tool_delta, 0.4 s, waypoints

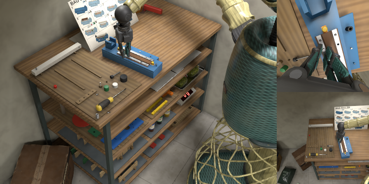R -66 1193 1515, 1 100 -5, 95 0 32, 15. Base. Camera 1276, 0 70 71, 100 0 0

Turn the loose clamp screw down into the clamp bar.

R503507501495500402500
